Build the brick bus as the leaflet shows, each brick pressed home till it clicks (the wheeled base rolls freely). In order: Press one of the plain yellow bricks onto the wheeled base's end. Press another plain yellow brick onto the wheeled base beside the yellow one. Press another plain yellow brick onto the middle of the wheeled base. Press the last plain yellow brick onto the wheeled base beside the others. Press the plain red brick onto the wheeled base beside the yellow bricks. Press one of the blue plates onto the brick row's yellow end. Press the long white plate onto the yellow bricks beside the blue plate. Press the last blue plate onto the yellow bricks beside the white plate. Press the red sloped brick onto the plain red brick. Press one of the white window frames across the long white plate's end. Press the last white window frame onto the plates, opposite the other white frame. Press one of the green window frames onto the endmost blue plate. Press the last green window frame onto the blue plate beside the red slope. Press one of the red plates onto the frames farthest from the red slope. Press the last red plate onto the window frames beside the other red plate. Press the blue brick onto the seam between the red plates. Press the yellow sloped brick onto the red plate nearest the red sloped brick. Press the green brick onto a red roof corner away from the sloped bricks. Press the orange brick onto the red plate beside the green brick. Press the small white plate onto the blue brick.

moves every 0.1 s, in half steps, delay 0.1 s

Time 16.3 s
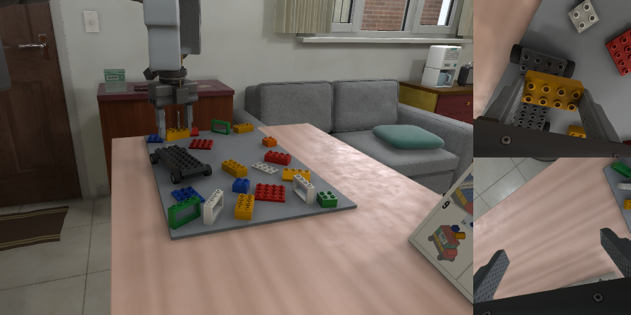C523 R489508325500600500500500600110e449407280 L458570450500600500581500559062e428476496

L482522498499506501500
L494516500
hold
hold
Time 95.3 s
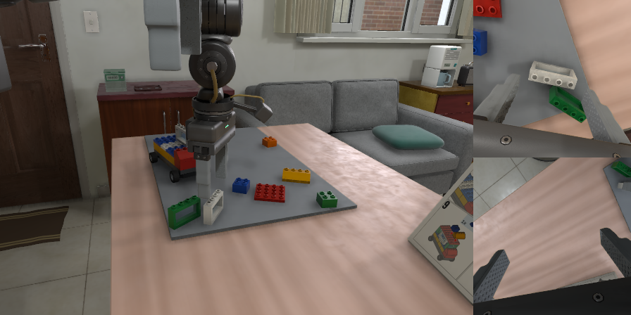C523 R489508325500600500500500600110e449406281 L491571386500600500471500404076e482471438

L500500500
hold
hold
L501518501
L501536501
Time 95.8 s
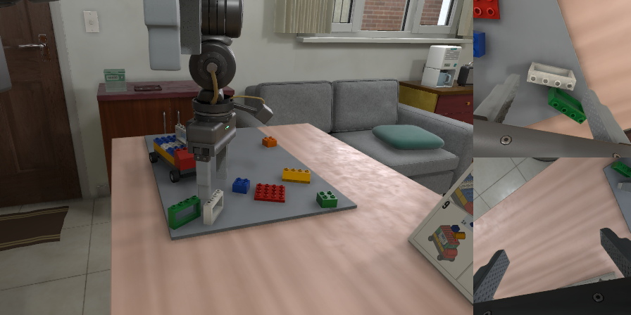C523 R489508325500600500500500600110e449406281 L491573386500600500471500404076e482472438

L501546501
L501542501
L500534500
L497522500500500500475
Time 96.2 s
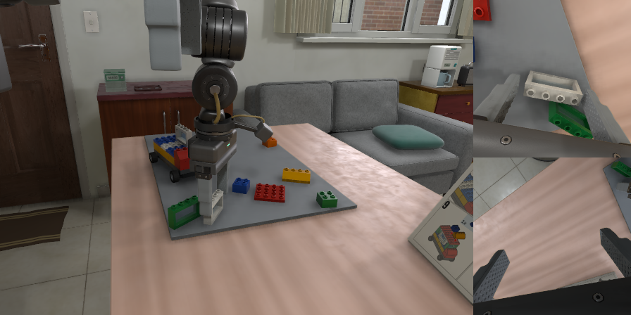C523 R489508325500600500500500600110e449406281 L492580386500600500471500404076e483479438

L500510500
hold
hold
L500498500
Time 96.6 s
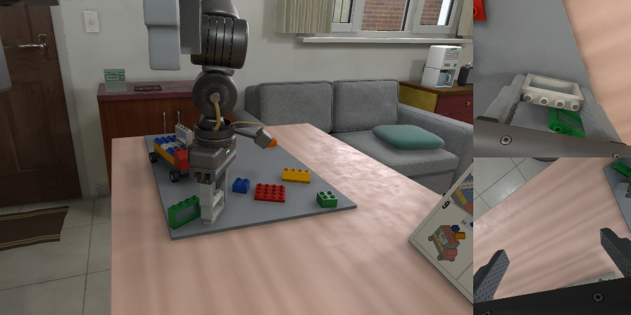C523 R489508325500600500500500600110e449406281 L492582386500600500471500404063e483480437

L500486500
L499468501500498500500
L494444508500496500500
L488428519500490500500
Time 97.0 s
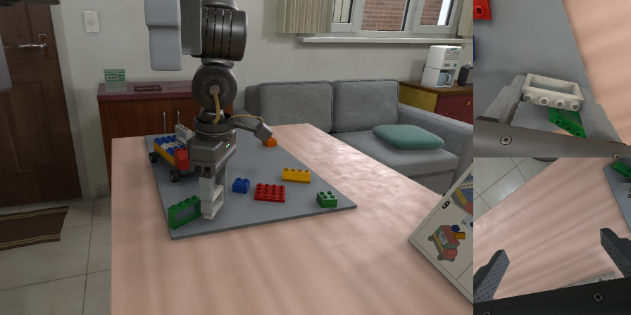C523 R489508325500600500500500600110e449406281 L491574387500600500474500404063e482476439

L476422539501482501500e477438540
L464430558501472501500
L450450579500462500500
L440476594500454500500
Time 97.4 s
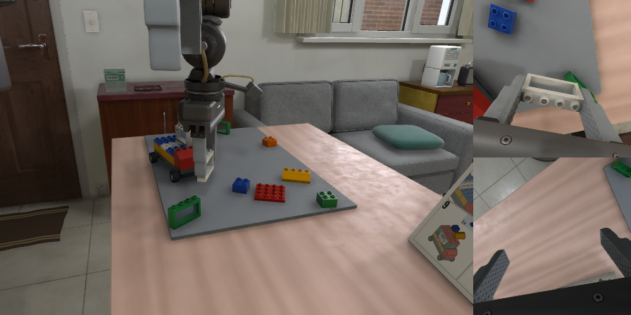C523 R489508324500600500500500600110e449406281 L483561400500600500496500400063e475465452

L434492605501450501500
L432498609501448501500e424502606
L432500609501448501500e413504606
L434498605500450500500e400508601
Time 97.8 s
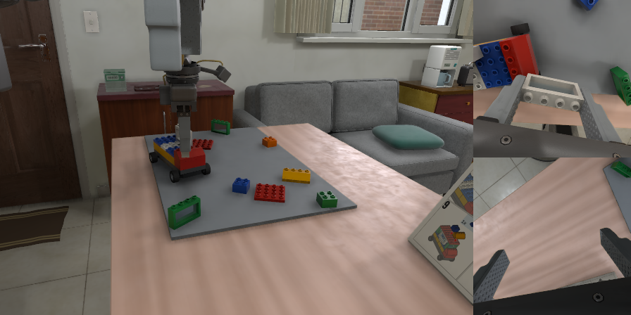C523 R489508325500600500500500600110e449406280 L469561423500600500532500405063e460466474

L439500593500454500500
L448500579501462501500
L462502559501472501500
L476508542501480501500
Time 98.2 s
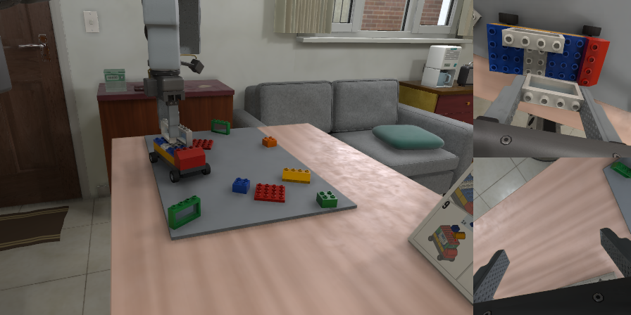C523 R489508325500600500500500600110e449407280 L459561438500600500555500416063e441469489

L489516521
L496520507500496500500
L500516500
hold
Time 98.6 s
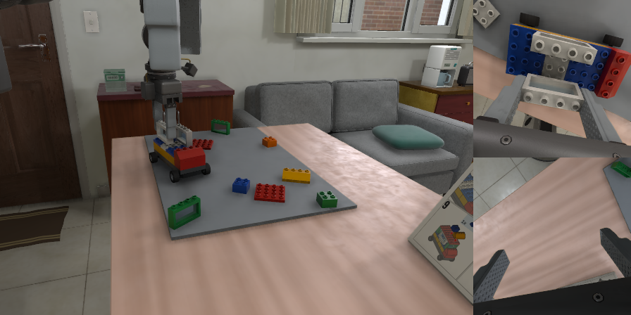C523 R489508325500600500500500600110e449407280 L458564439500600500557500418063e438472491

hold
hold
L499506499
L500510500
L500510500
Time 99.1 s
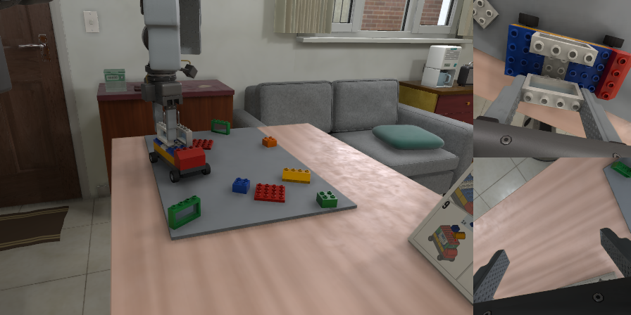C523 R489508325500600500500500600110e449407281 L458565439500600500557500418063e438473491

L501506501500502500500
L501504501
L501504501
L500508500
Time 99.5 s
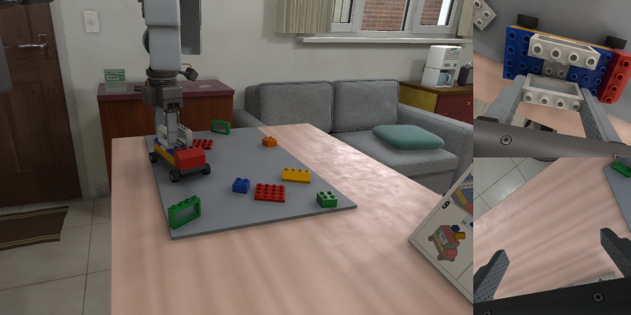C523 R489508325500600500500500600110e449407281 L458566440500600500557500418063e438473491

L499514501
L499520501
L498524504500500503500
L498526504
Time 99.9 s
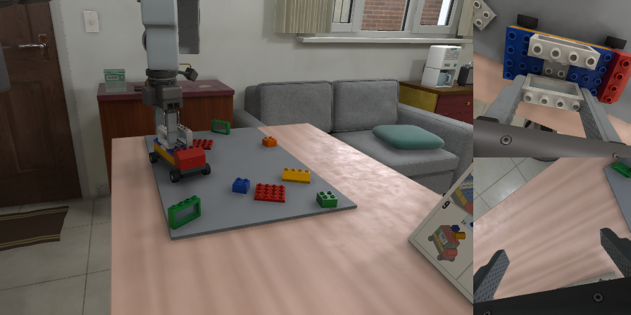C523 R489508324500600500500500600110e449407281 L458566439500600500556500417063e438474491

hold
hold
hold
L497514503500498500500
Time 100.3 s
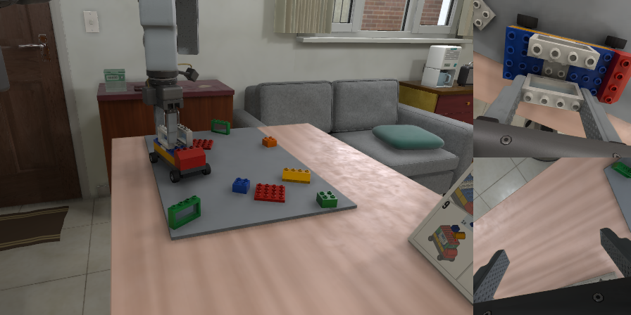C523 R489508324500600500500500600110e449407281 L458566439499600500556500417063e439474491

L499502501
L500490500e500484500
L500482500e499482499
hold
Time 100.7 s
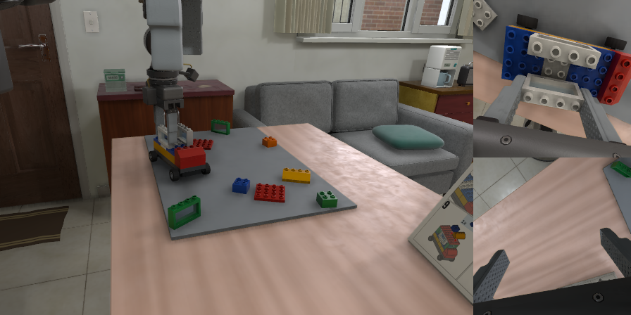C523 R489508325500600500500500600110e449406281 L458565440499600500557500418063e438472491

hold
hold
hold
L500498500
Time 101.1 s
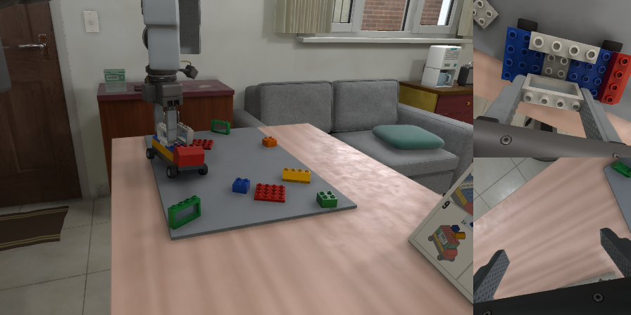C523 R489508325500600500500500600110e449406281 L458565440499600500557500418063e438472491

hold
hold
hold
hold
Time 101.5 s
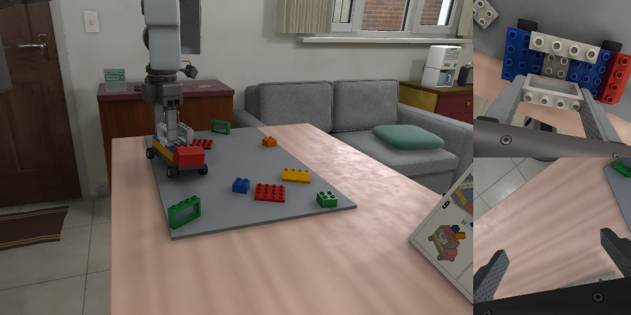C523 R489508325500600500500500600110e449406281 L458565439499600500557500418063e438472491

L500500500
hold
L501500499
L502500496
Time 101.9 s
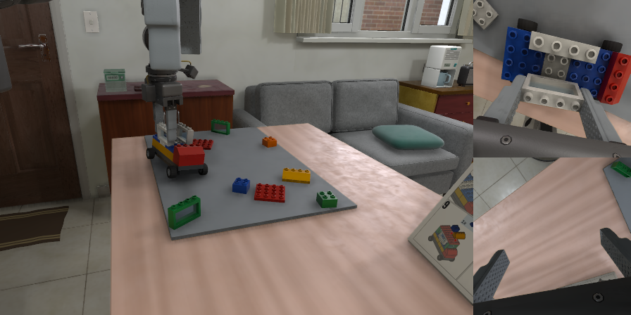C523 R489508325500600500500500600110e449406281 L458565439500600500557500418063e438472491

L505500490
L506502483
L509504478
L511504474
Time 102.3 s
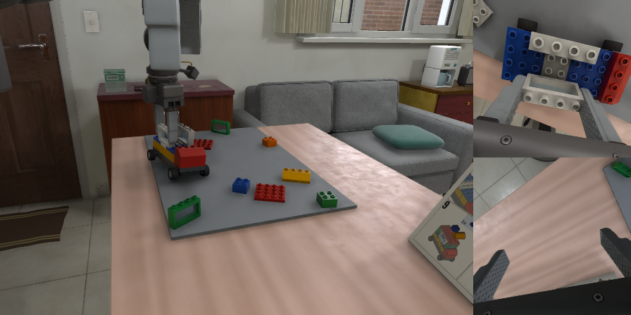C523 R489508325500600500500500600110e449406281 L460565436500600500557500418063e442471489

L511504474
L509504478
L505504485
L500504489
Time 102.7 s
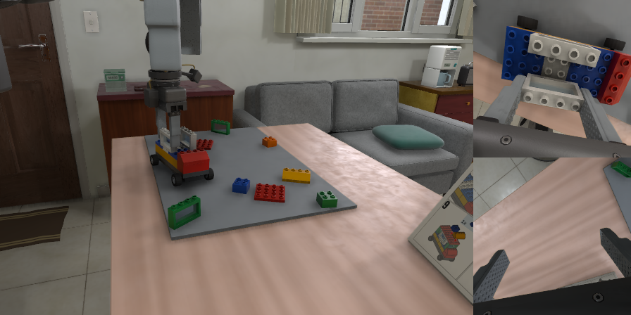C523 R489508325500600500500500600110e449406281 L461566432500600500557500418063e448471485

hold
L500502497
hold
hold
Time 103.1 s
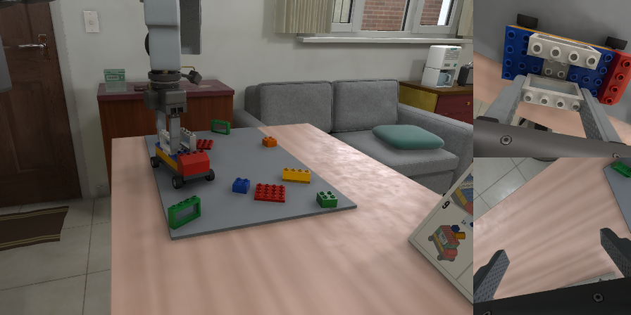C523 R489508325500600500500500600110e449406281 L461567431499600500557500418063e449472484

hold
L500504500
L499510501
L500514503
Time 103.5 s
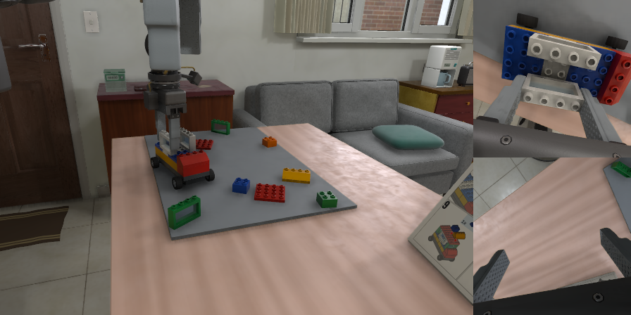C523 R489508325500600500500500600110e449406281 L461567431500600500557500418063e449472484

L501516504
L501516504
hold
hold
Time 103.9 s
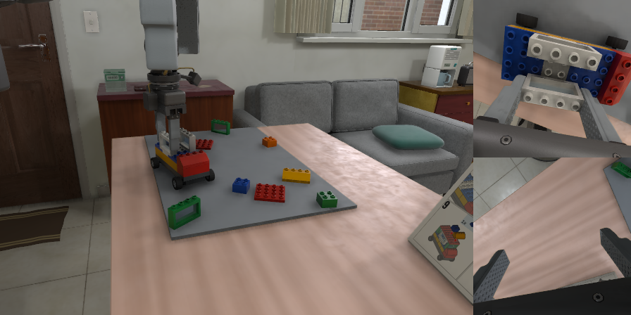C523 R489508324500600500500500600110e449406281 L461567431500600500557500418063e449472484

L500516506
hold
L500508503
L500502500501500501513
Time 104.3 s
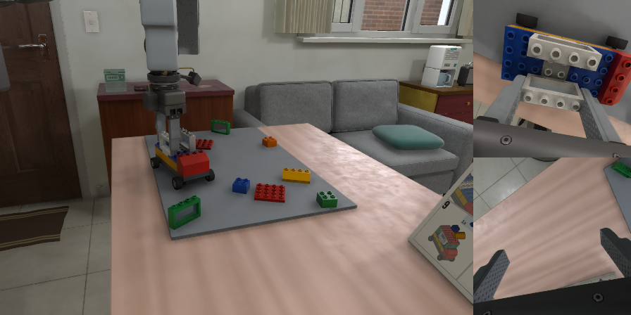C523 R489508325500600500500500600110e449407281 L461567431500600500557500418063e448472485

L500500500
hold
hold
L499498499
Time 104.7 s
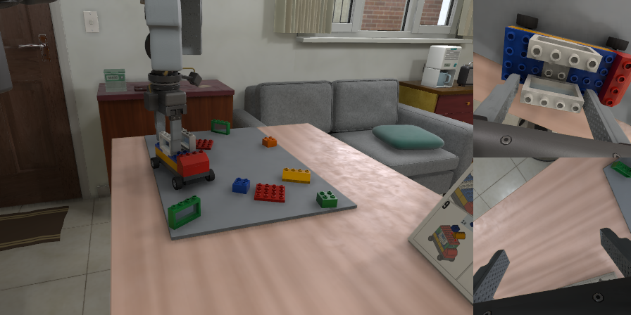C523 R489508325500600500500500600110e449406281 L461567431500600500557500418076e449472484

L500488500
L501472499
L502454496500504500500
L503446489500508500500e496458498
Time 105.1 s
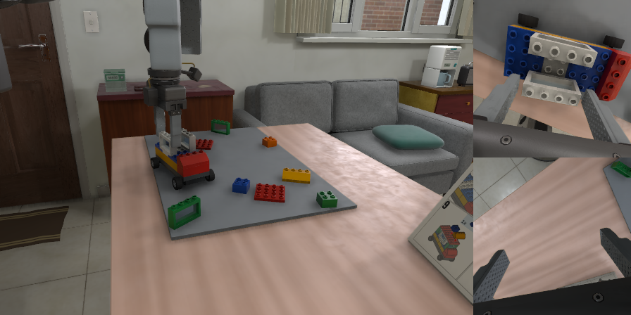C523 R489508325500600500500500600110e449406281 L462562431500600500556500417076e448469484

L508456473500518500500e516462479
L513476458500530500500e537472463
L521492440500546500500
L528500425500556500500
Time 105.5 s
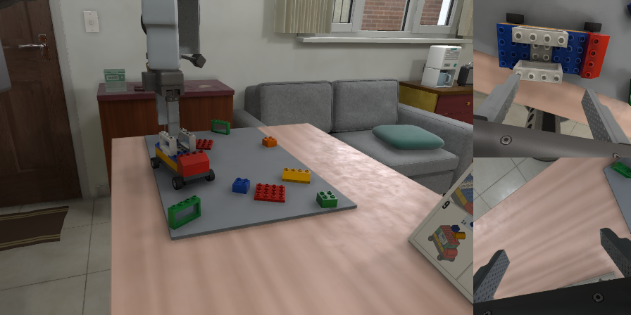C523 R489508325500600500500500600110e449407281 L464556423500600500538500408076e455463477

L530504415500564500500
L530506409500568500500
L530516406500570500500e571506404
L530528406499570499500e564514402
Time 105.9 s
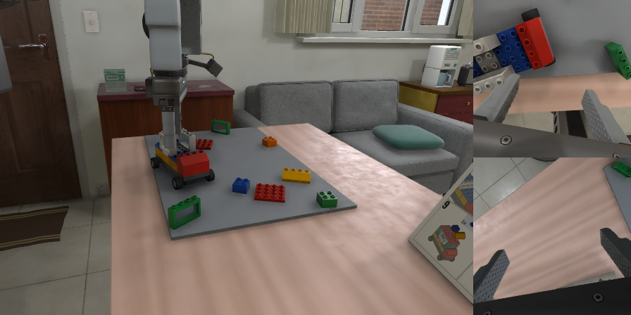C523 R489508325500600500500500600110e449406281 L471558405500600501491501400076e471463459

L530540409499566499500
L529546413499564501500
L525544424499556501500
L521538440499544499500
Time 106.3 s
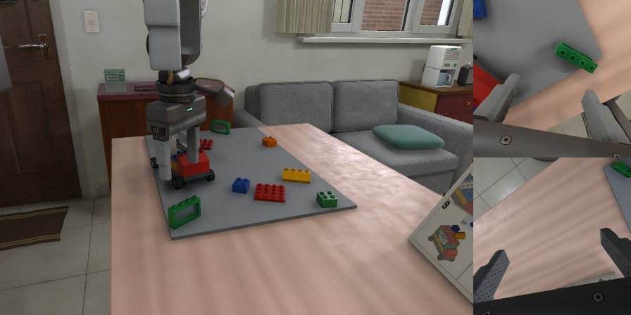C523 R489508325500600500500500600110e449406281 L477567385499600500445500417076e481469440

L513528461499530499500
L508516476499518499500
L505506490499508499500
hold
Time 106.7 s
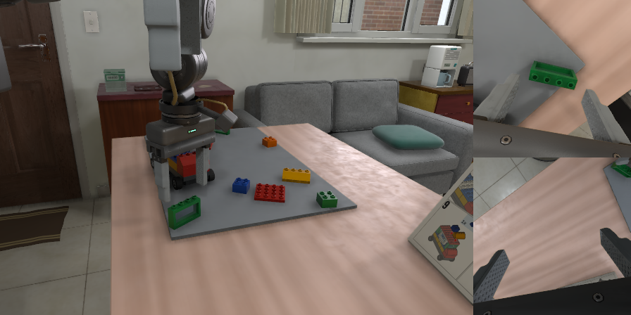C523 R489508325500600500500500600110e449406281 L479571381500600500435500424076e484473434

L500500500500500500500
hold
hold
L500518500
L500536500
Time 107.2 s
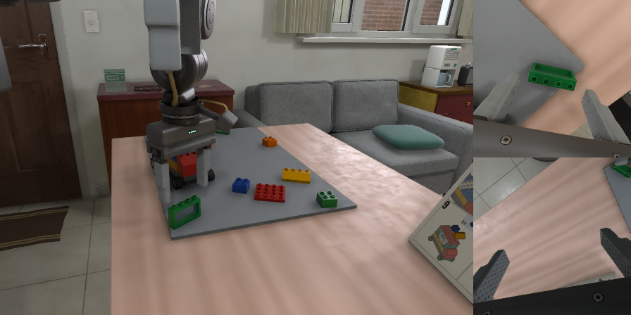C523 R489508325500600500500500600110e449406281 L479571381500600500435500424076e484474434

L500546500
L500544500
L500534500
L499522501501500499475e503514494
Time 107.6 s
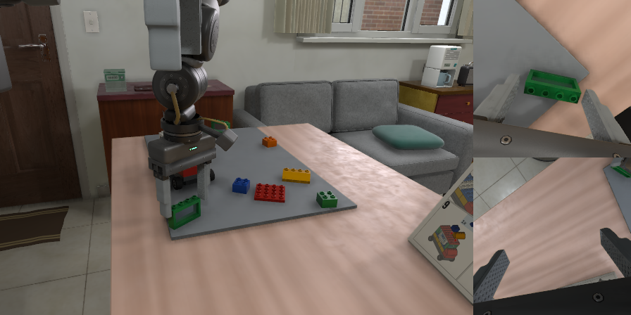C523 R489508325500600500500500600110e449406281 L479580381500600500435500424076e484481433

Re500500500 L500510500e502502496
Le501498499
hold
L499500501
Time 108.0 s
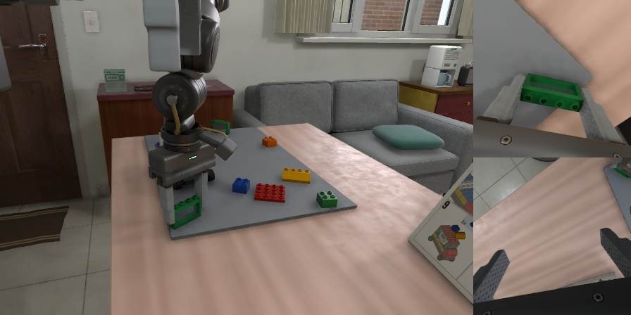C523 R489507325500600500500500600110e449406281 L479582381500600501435500424063e485481432

L495490510
L494474520500502500500
L489446538499504501500
L482422557500508500500
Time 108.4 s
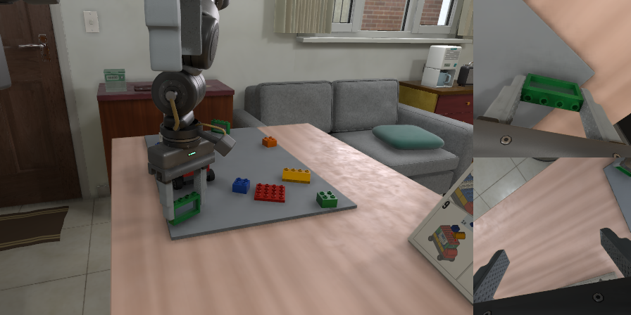C523 R489508325500600500500500600110e449406281 L478576385500600500434500425063e483477437

L476404583500510500500
L471400598500512500500e435412607
L466414608501512501500
L462436609501512501500
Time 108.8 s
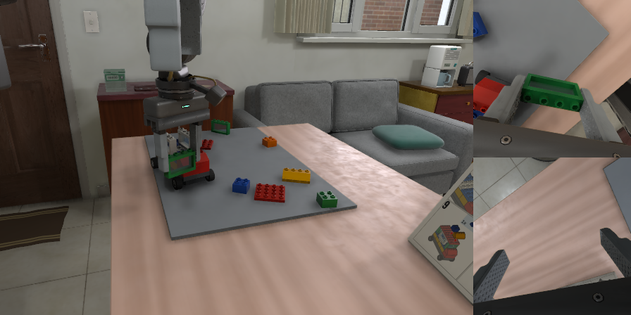C523 R489508325500600500500500600110e449407280 L473559401501600500429500429063e471461458

L463462610501512501500
L466484611501512501500
L466496611501512501500
L466500608500512500500e391520591
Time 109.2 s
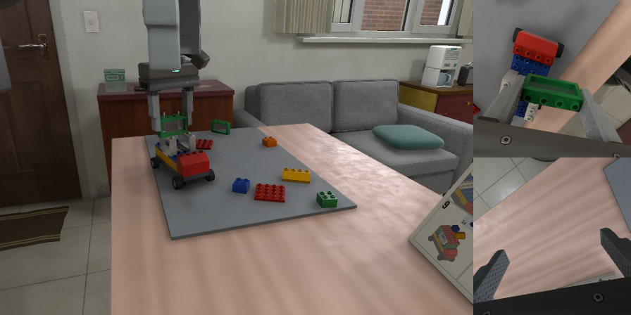C523 R489508325500600500500500600110e449407280 L465552426500600500423500437063e450461481

L468506595500512500500
L473516580501510501500
L481536559503506500500
L489554541503504500500
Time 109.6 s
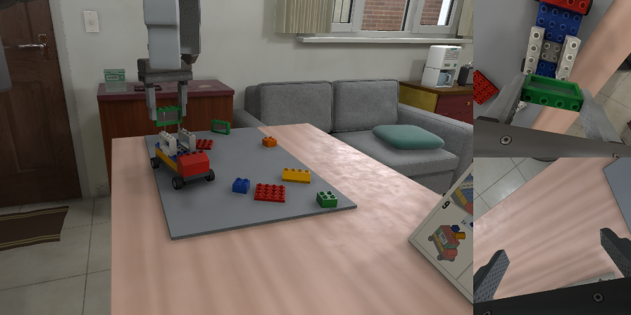C523 R489508325500600500500500600110e449406280 L459556443500600500418500442063e432468493

L495552521
L498538507
L499520501
hold
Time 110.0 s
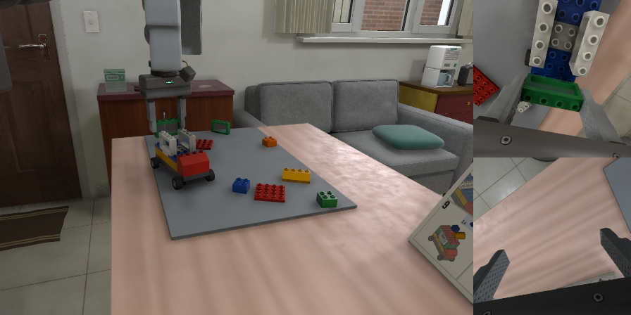C523 R489508325500600500500500600110e449406281 L458564446500600501418500443063e431473495

hold
hold
L501500499
L501504499
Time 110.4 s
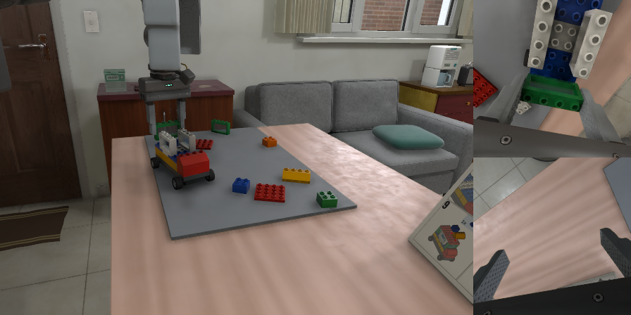C523 R489508325500600500500500600110e449406281 L458564446500600500418500443063e431473495

L501508499
L500510497
L500508497
hold
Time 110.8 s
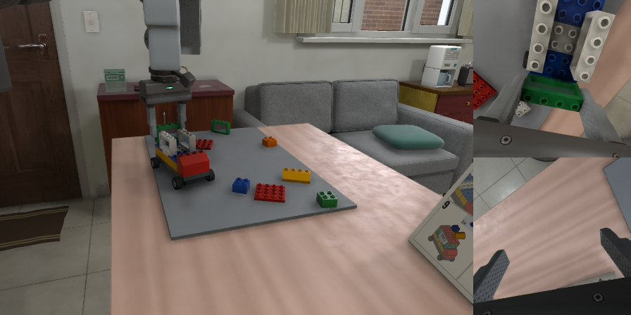C523 R489508325500600500500500600110e449406281 L458566446500600501418500443063e432474494

L499504499
L497506500
L499510501
L497516503
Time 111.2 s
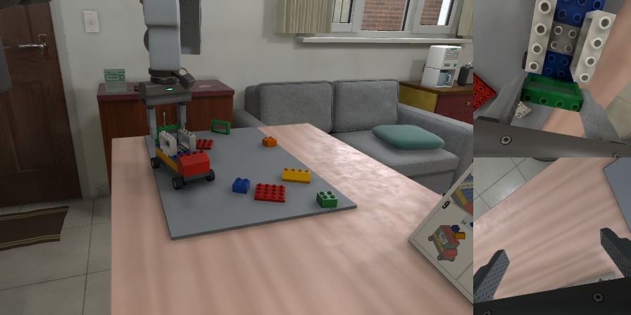C523 R489508325500600500500500600110e449406281 L458567446500600501418501443063e432474494

L497520503
L497518503
hold
L498518504500500503500
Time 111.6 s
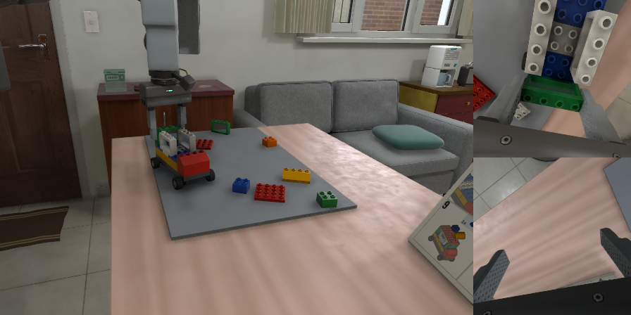C523 R489508324500600500500500600110e449406281 L458567445500600500418500443063e432475494

hold
hold
hold
hold
L499510501500500500500
